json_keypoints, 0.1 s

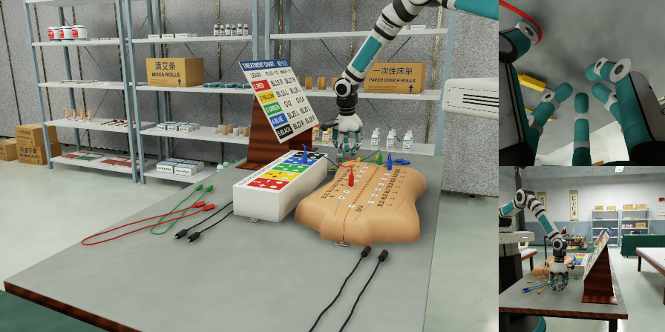R 676 143 29, 12 -17 -98, 56 -80 20, 62, tips 0 -76 147, 20 -7 146, 12 17 147, -12 17 147, -19 -6 147. Base. Camera -628 981 395, 91 -31 -27, -32 -95 -1
{"arm": {"points": [662.0, 162.7, 146.8, 653.1, 175.8, 20.9, 698.9, 109.8, 37.6], "thumb": [0.0, -75.7, 147.2], "index": [19.8, -6.7, 146.4], "middle": [11.9, 16.9, 146.8], "ring": [-12.3, 16.6, 146.7], "little": [-19.1, -5.9, 146.9]}, "base": [0.0, 0.0, 0.000]}

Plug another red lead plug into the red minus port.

{"arm": {"points": [666.1, 163.2, 145.6, 656.1, 177.6, 19.2, 704.5, 107.8, 37.2], "thumb": [0.0, -83.7, 147.2], "index": [19.4, -6.9, 146.6], "middle": [12.6, 16.8, 147.1], "ring": [-12.6, 16.8, 146.9], "little": [-19.4, -5.9, 147.1]}}
